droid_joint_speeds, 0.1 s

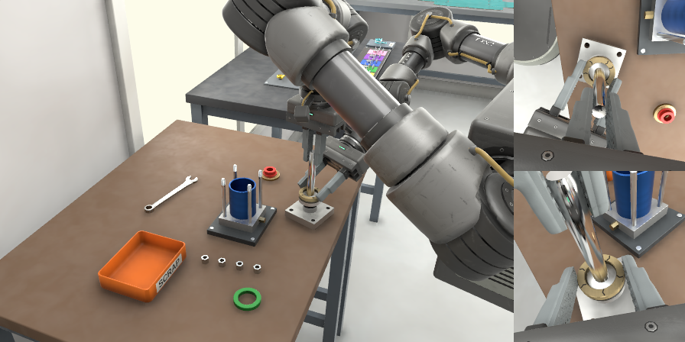R joints 94 32 -119 126 -4 -20 -94, 448 15 70, 23 83 -51, 97 -26 0, 48. L joints 123 3 -109 106 -64 27 104, 450 19 153, 0 0 -100, 100 1 0, 15. Torso joints 640. Base. Camera -3 776 658, 53 -67 -53, -78 -62 0

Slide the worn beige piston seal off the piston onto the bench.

[0.08, -0.01, 0.03, 0.00, -0.05, 0.03, 0.10, 0.69, 0.00, 0.00, 0.00, -0.01, 0.00, 0.01, -0.01, 1.00, -0.002, 0.000, 0.000, 0.00]
